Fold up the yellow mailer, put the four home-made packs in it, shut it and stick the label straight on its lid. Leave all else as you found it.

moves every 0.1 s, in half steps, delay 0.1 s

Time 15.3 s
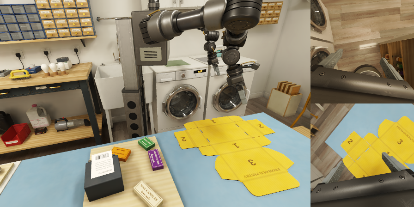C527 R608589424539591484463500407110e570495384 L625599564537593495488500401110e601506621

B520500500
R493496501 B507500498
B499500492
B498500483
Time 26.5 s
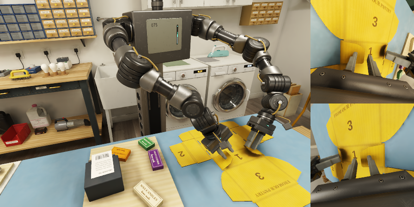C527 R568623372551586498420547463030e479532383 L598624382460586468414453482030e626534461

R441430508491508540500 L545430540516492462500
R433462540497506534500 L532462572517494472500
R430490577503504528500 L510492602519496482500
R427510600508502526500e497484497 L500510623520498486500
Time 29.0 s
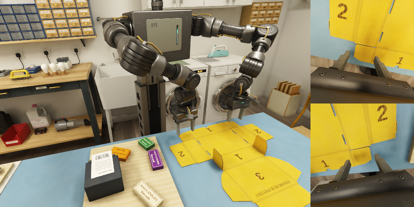C527 R531628413505600502405506468070e483528384 L603628436495600498405495469070e641527475

R500544503 L491544503
R504526501 L493524499
R511510503 L490508496
R514502506 L484502496
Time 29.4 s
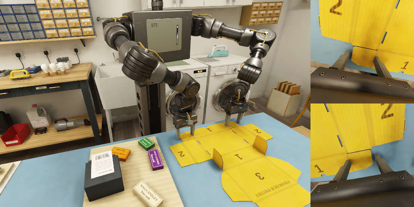C527 R532636413505600502405505468071e485533386 L602636437496600498405495468070e639531474

R514498506 L487500496
R507494501 L494494497
R507482501 L494482497
R508468503 L489468497
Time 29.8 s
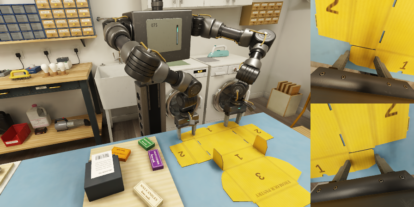C527 R533635413504600502405505468071e486532386 L600635436496600499405496468071e638530473

R515454507 L482456496
R520452509 L480454494
R500478500 L500478500
R475510491 L524510507e514500520
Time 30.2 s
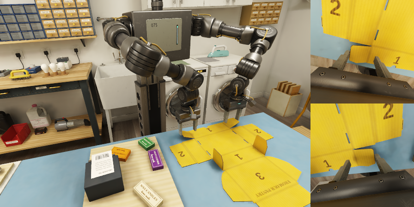C527 R535627414505600501405505468071e487527385 L598627436496600498405496468070e639526473

R475538491 L525536509e507514516
R493548499 L507546501
R508534503 L490536498
R518510507 L482510493
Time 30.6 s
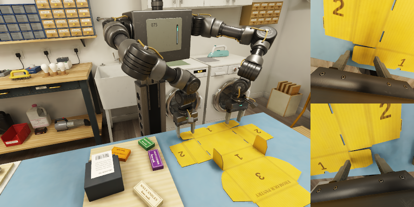C527 R532635413505600502405505468070e484533386 L601634437495600498405495468070e639530474

R521482507500500497500 L480482491500500503500
R520464509501500496500 L479462493499500504500
R530450510503500489500 L469452491496500510500
R538450513504500484480e496468490 L461452488496502516480
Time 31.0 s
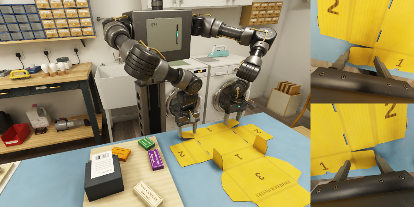C527 R535630414506600502405506468072e485529385 L598630436495600498406494468071e639527473

R542456515507500479500 L458458485494502523500
R538464513509500475468 L463466488491500525468
R537480512510500470500 L463480488490500530500
R535498513512500466478 L462496490488500534480
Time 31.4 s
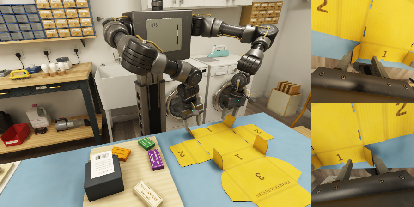C527 R543622417521597507408522469045e480527383 L590622433479598493408478469043e642526478

R535512513512500466500 L463512488490500535500
R534520512512500466500 L466522488490500535500
R531528509512500463500 L469528488488500534500
R527530507512500466500 L475530491487500532500
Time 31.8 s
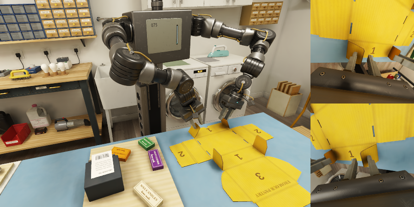C527 R550624420543589515416546471030e468539382 L583625430456589486416454472030e644534486

R518530504507500479500 L480530494493500521500e496532513
R514530506 L486530497
R508520503 L490518498
R501502501499500501500 L500502500500498497500
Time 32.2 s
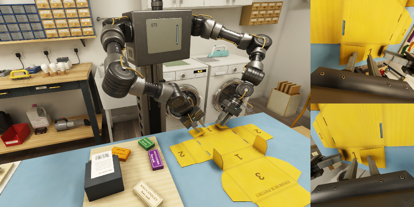C527 R554631421554582519423557473030e465546384 L579631429446582482422443474030e643539487

R487464496494500517500 L513464504506498483500
R473430493490502532540e553406479 L528428509512498469530
R461416486490506538540e561386482 L540416506514492463500
R452430485491516540540 L542430503519482468500
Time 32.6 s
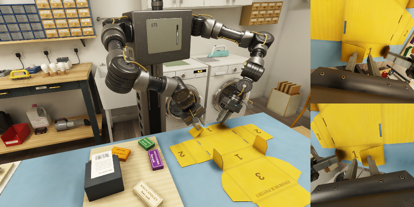C527 R551621420542589515415545472034e473531381 L583621430458590486415456470030e645528484

R462456487501540533534 L523456483523458483500
R477480491508566523500 L500480460525432497500
R484492496511578517500 L491494448525418506500
R487494498511580517500 L489498446525416509500
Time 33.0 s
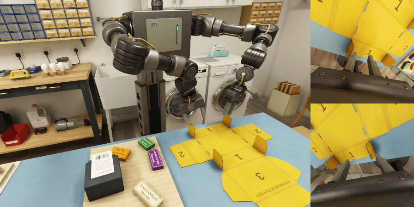C527 R544613417527596505404526505075e479525382 L586614425471595489430471435047e642525476

R489494500511582517500e530494510 L489498449524416510500e476508467
R490494501513584516500e525494509 L488496450524416510500
R489494500513582516500 L488496450523418509500
R487496501513582516500e527488510 L486500449523420509500
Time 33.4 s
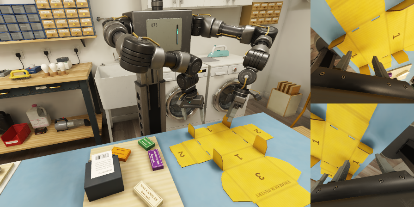C527 R542612417517599501421513560075e484524383 L584613414470595488483482403060e636527469

R489496503513582516500e524480507 L479508453520430509500
R490494501511576514500e520478506 L472520460515446507500
R493496501506548509500e511484503 L459538470508468506500
L448550475501486507500
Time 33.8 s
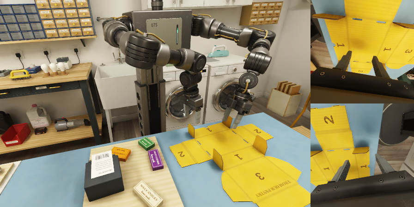C527 R539611418507600502464501593075e488520385 L579616405471595487528496404060e629532463

R499500501501504501500 L441560480499496507500
L442560481497498506500
L455556485499500504500
L468552490497500503500
